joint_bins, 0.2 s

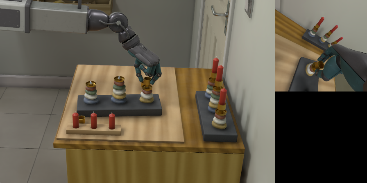R joints 2 85 164 -16 -52 27, 795 -53 931, -2 -1 -100, 92 -38 -1, 26, tips 14 26 122, 24 66 122, 7 67 123, -7 29 64, -17 31 56. Torso joints 692. Base. Camera 572 -1483 1667, 12 87 -48, 99 -12 3

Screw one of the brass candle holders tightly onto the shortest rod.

140 128 129 194 133 17 108 128 126 128 128 134 129 128 135 128 128 127 133 127 128 134 128 128 128 128
